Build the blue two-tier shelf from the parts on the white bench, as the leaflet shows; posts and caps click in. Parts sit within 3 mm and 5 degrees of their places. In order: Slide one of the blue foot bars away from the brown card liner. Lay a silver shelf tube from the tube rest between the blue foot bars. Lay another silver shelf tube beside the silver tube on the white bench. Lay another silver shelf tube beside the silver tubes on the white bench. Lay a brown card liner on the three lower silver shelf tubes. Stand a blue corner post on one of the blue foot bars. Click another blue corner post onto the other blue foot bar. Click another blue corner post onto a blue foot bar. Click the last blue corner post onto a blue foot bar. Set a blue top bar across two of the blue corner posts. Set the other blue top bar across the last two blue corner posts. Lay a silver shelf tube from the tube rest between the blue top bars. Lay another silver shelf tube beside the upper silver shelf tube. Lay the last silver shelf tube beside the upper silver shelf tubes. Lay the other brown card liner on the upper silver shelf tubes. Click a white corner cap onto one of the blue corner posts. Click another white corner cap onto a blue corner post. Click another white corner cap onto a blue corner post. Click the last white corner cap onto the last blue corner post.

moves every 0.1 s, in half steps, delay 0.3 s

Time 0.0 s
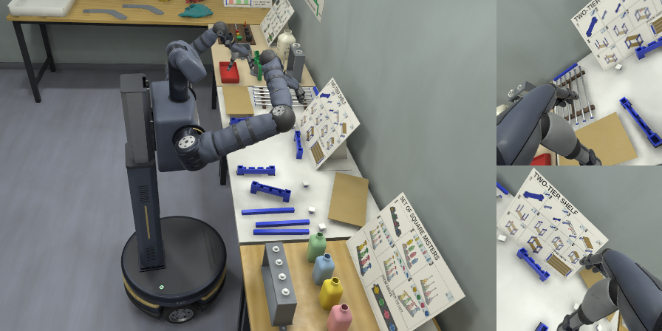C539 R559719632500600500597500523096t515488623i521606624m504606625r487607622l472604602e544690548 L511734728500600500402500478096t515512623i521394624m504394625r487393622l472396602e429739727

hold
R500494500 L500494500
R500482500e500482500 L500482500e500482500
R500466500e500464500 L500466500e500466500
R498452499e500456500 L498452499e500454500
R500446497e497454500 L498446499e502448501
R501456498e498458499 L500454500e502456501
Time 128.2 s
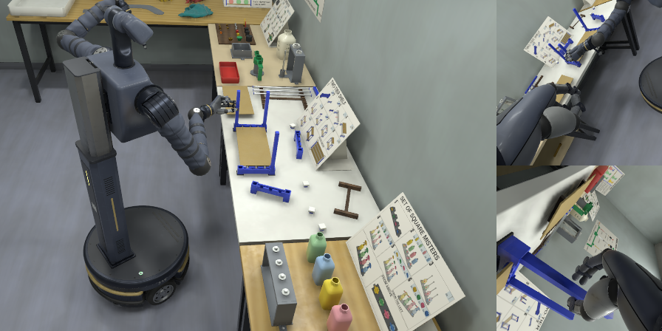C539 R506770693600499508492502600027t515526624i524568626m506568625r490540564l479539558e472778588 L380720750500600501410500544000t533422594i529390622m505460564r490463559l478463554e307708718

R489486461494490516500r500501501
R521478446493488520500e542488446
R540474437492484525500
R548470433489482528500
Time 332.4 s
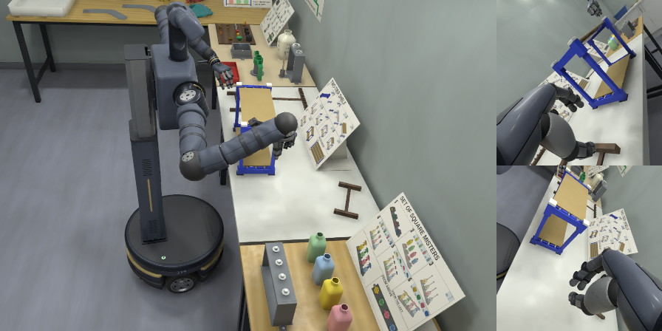C539 R543720539499600500519500598008t515534625i524555626m506557625r490540566l478540559e475707500 L494770744538584461452554569060t515491625i524416626m506416626r490460566l479461560e413689768

Rt500503499i499498499m500498499 L495406549524498521500
Rt501511496i498494497m499494497r500500498l501500499 L488402538524494521500
Rt502519492i497490496m499490495r500500497l501500498 L481400528521492521500
Rt502516494i498493497m499493497r500500497l501501497 L471402515520490520500
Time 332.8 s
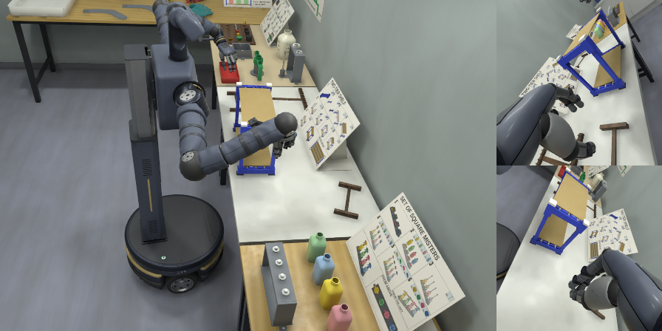C539 R543720539499600500519500598000t515540625i524551626m506551626r490540566l478540559e475707500 L496749761520595478449529581060t515491625i524416626m506416626r490460566l479461560e411680766

Rt501506498i500497499m500498499r500500497 L468410503517488517500
Rt500502499i500498499m500499500r500500497l500500498 L471432496512490513500
Ri500499499m501500500r500500497l500500498 L478458494508494509500
Rt500502499m500499500r500501498l500500498 L490482496
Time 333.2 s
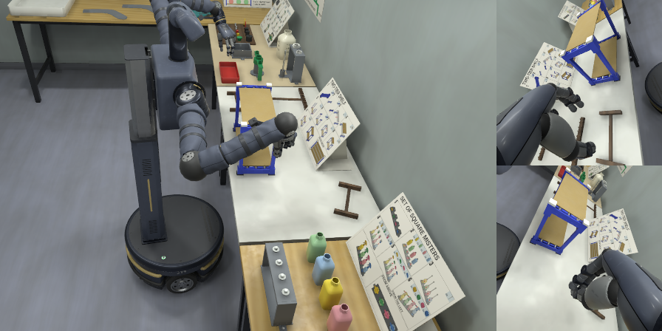C539 R543720539499600500519500598000t515543624i523550625m506549624r490540564l479540557e475707500 L491730767507600494442510581060t515491625i524416626m506416626r490460566l479461560e409664758

Rt500503499 L497496500
Rm499499499 L499500502499500502500
Ri499498500l500500501 L500500500
hold
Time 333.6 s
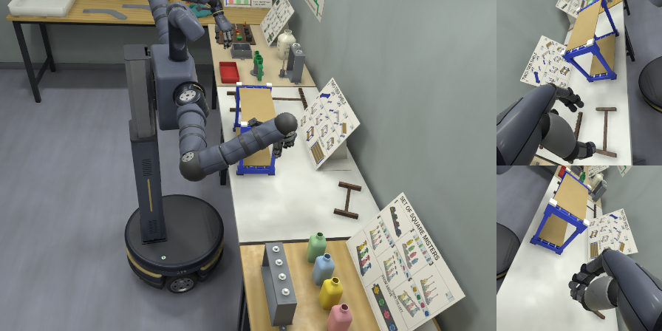C539 R543720538500600500519500598000t515542624i524551625m506550625r490541560l479540554e475707500 L486720766500600501437500578060t515491625i524416626m506416626r490460566l479461560e407655750

hold
hold
Rm501499500 B499500503
B494500510
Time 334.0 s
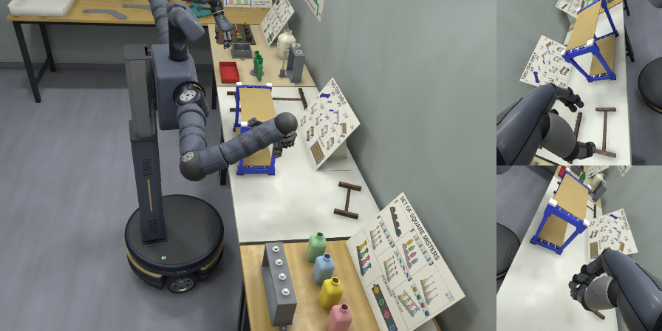C539 R543720538499600500519500598000t515542624i524551626m506550625r490541560l478540555e475707500 L486720766500600500437500578060t515491625i524416626m506416626r490460566l479461560e407655750

B488500521
L494498500 B482500532
R496498502 B476499542
L494498500 B470499552
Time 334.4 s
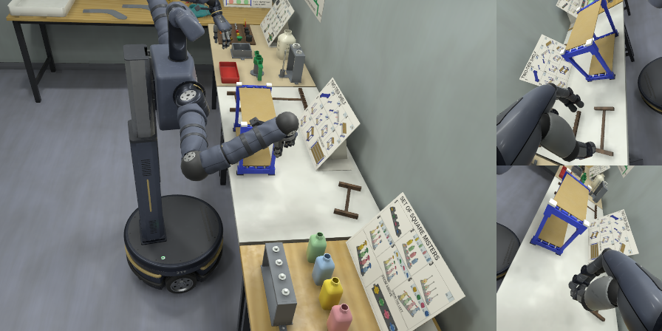C539 R544720540499600500517500599000t515541624i524550626m507550625r490541560l478540555e475707500 L483720767499600500436499577060t515491625i524416626m506416626r490460566l479461560e405655750

R499498502 B466498559
L496500499 B462498565
B459497570
R498500499 B457497574
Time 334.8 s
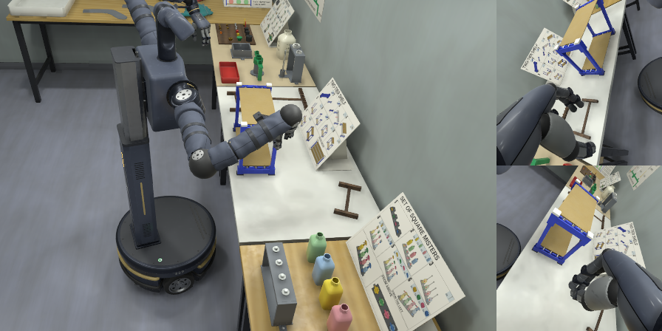C539 R545720553499600500503500600000t515541624i524550626m507550625r490541560l478540555e481707503 L452720769499600500426500567060t515491625i524416626m506416626r490460566l479461560e381655742

B455497577
B455497577
L500498497 B455497577
B456497574
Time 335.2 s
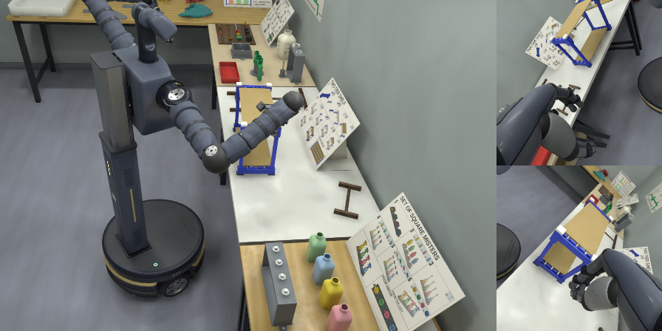C539 R542720573500600500481500598000t515541624i524550626m507550625r490541560l478540555e491707510 L404720763500600500413500549060t515491625i524416626m506416626r490460566l479461560e342655722

B459497571
B462497565
B466498558
B470498549
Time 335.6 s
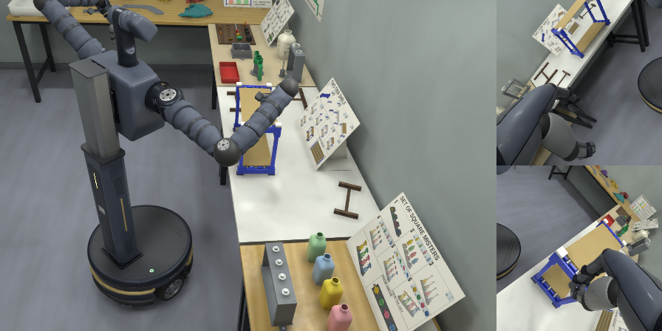C539 R536720590500600500461500592000t515541624i524550626m507550625r490541560l478540555e500707519 L361720748500600500405500530060t515491625i524416626m506416626r490460566l479461560e305655691

L504500501 B475498541
R503500500 B481499531
L503500503 B488499520
R503502500 L505500504 B494499510
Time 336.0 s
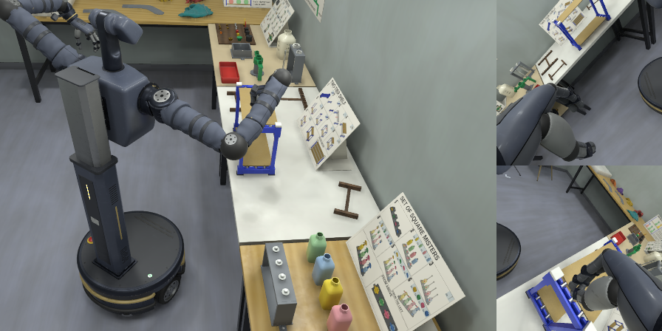C539 R526720606500600500444500583000t515541624i524550626m507550625r490541560l478540555e505707529 L324720725500600500401500510060t515491625i524416626m506416626r490460566l479461560e282655660

L506500505
hold
hold
hold
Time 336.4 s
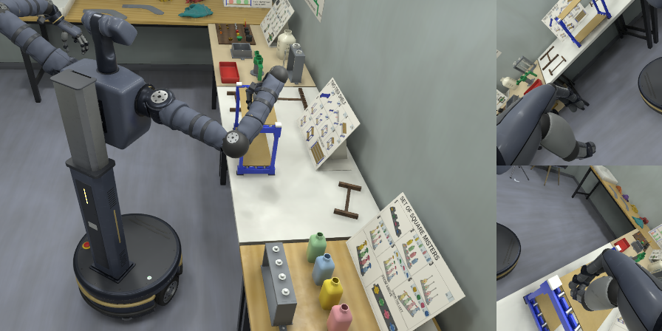C539 R523720608500600500439500580000t515541624i524550626m507550625r490541560l478540555e506707532 L315720718500600500400500505060t515491625i524416626m506416626r490460566l479461560e275655648

R496500499 B500500500
R479502503494496498500
R459506507488492495500
R437518511484488491500
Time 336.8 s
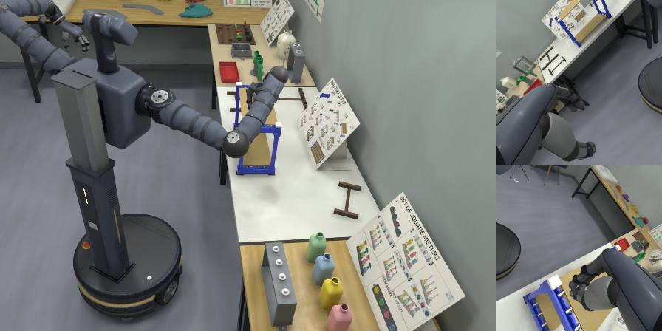C539 R523720608500600500439500580000t515541624i524550626m507550625r490541560l478540555e506707531 L316720718500600500400500505060t515491625i524416626m506416626r490460566l479461560e275655649

R421532511481482488500
R424548508478478489500
R438560507479476487500
R454568504484474488500
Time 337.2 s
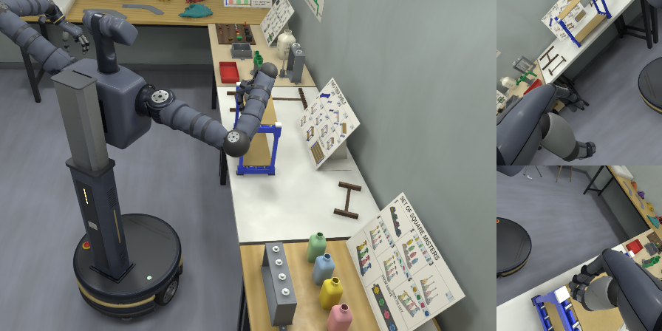C539 R515722609504600492435509576000t515541624i524550626m507550625r490541560l478540555e506706532 L316720718500600500400500505060t515491625i524416626m506416626r490460566l479461560e275655649

R466574499484472488500
R474574496486472488500
R481574497488470487500
R487574497492470485500
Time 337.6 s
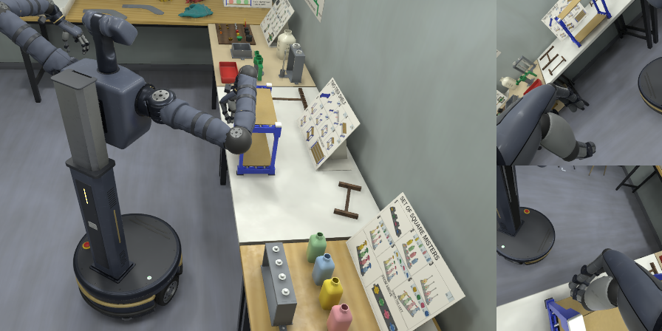C539 R501737610518596478423528558000t515541624i524550626m507550625r490541560l478540555e508705534 L316720718500600500400500505060t515491625i524416626m506416626r490460566l479461560e275655649

R493572496495470485500
R497570495495470485500
R500570494498468485500
R502572494500468484500
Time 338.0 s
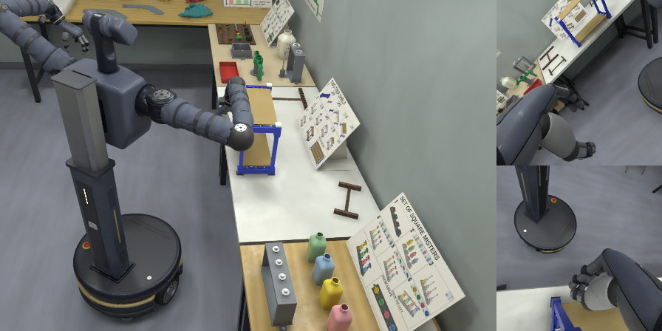C539 R498753609534591476417541536000t515541624i524550626m507550625r490541560l478540555e510704538 L316720718500600500400500505060t515491625i524416626m506416626r490460566l479461560e275655649

R505572491502470483500
R507572492503472481500
R511574494503472481500
R514574493505472483500
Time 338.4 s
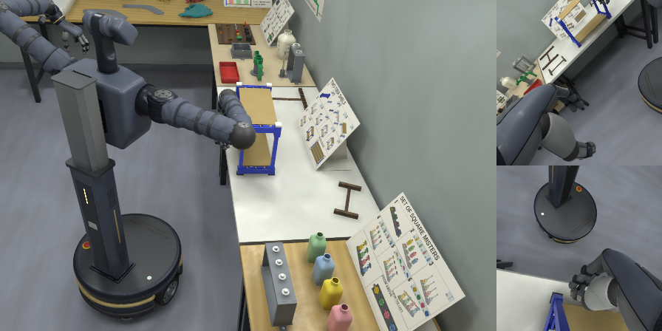C539 R498767608548586482416551518000t515541624i524550626m507550625r490541560l478540555e512704540 L316720718500600500400500505060t515491625i524416626m506416626r490460566l479461560e275655649

R518570495505474483500
R515556498505482486500
R510540498505488491500
R505520497503494497500
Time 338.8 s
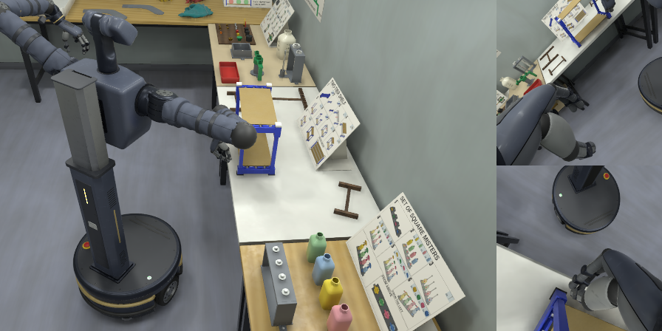C539 R502785607564577498423564499000t515541624i524550626m507550625r490541560l478540555e513705542 L316720718500600500400500505060t515491625i524416626m506416626r490460566l479461560e275655649

hold
R500498500500500500500
hold
R502502501
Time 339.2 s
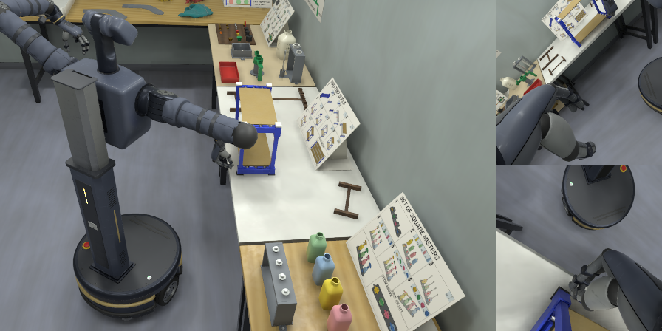C539 R504792607568573505427568495000t515541624i524550626m507550625r490541560l478540555e513706544 L316720718500600500400500505060t515491625i524416626m506416626r490460566l479461560e275655649

R507514501
R511524502
R516524503
R517520502
R513512501
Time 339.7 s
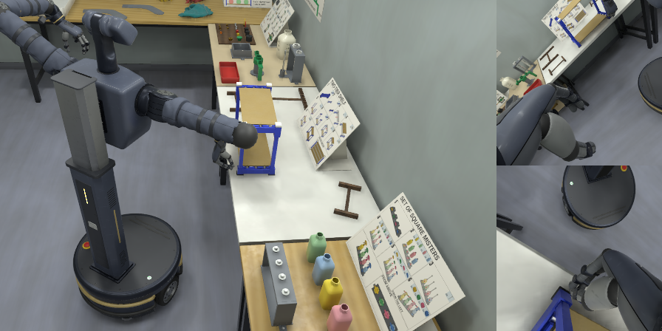C539 R505794607568573505427568495000t515541624i524550626m507550625r490541560l478540555e514706544 L316720718500600500400500505060t515491625i524416626m506416626r490460566l479461560e275655649

R508504499
hold
R503498500
hold
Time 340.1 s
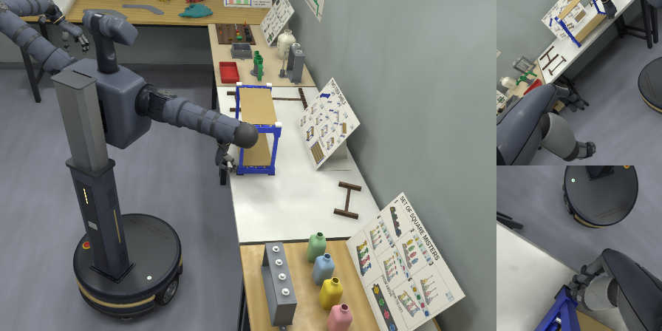C539 R508798608568573505427568495000t515541624i524550626m507550625r490541560l478540555e514707546 L316720718500600500400500505060t515491625i524416626m506416626r490460566l479461560e275655649

hold
Rt500503499
hold
R502500501
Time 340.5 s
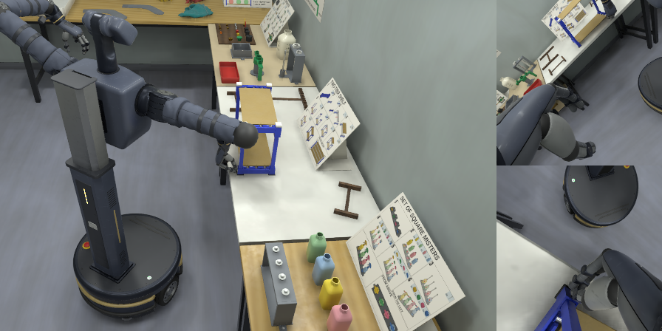C539 R509798608568573505427568495000t515542624i524551626m507550625r490541560l478540555e514707545 L316720718500600500400500505060t515491625i524416626m506416626r490460566l479461560e275655649

hold
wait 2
R484488497
R470472495
R472462486500500503500
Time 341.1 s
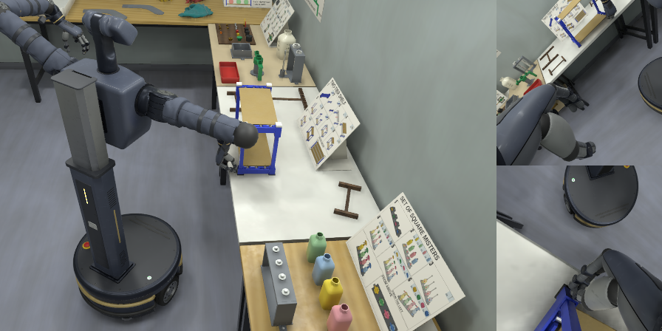C539 R509798608568573505427568495000t515542624i524551626m507550625r490541560l478540555e514707545 L316720718500600500400500505060t515491625i524416626m506416626r490460566l479461560e275655649

R486458474502500507500r500500501
R509460447501500514500t500502499i500499499m500500499r500500502l501499501
R530468420501500520500t500498500i501505501m500504500r499500503l501499503
R544478405502500515500t500490500i500511500m500512500r499501503l501498503e414462398
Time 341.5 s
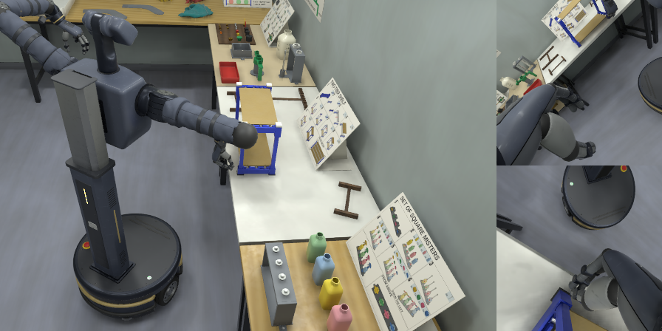C539 R504793607567574505426568495000t515542624i524551626m507550625r490541560l478540555e513706543 L316720718500600500400500505060t515491625i524416626m506416626r490460566l479461560e275655649

R546486402501500508500t500495501i500505500m500506501r500500502e417468416
R546492402498500499500t500489500i500510499m500511500r500500502l500500502e422470434
R546496402498500490500t500496500i500504499m500504500
R541500402497500482500t500489500i500512500m500511500
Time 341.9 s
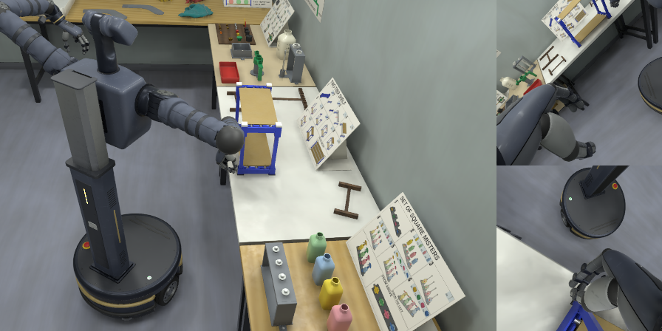C539 R509786591558581506419559496001t515539624i524555626m507554625r490541563l479539557e499698523 L316720718500600500400500505060t515491625i524416626m506416626r490460566l479461560e275655649

R535502408497500479500t500497500i500504500m500503500r500499501
R521502428498500485500t500490500i500510500m500510500e449482476
R510502453t500484500i500515500m500515500r500499501e463492481
R504502477t500483500i500516500m500516500
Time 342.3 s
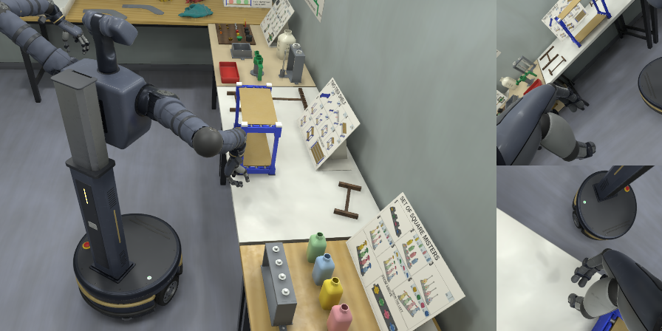C539 R519785569563577505423564496020t515530624i524564625m507564625r490541565l479539559e482691510 L316720718500600500400500505060t515491625i524416626m506416626r490460566l479461560e275655649

hold
hold
hold
hold
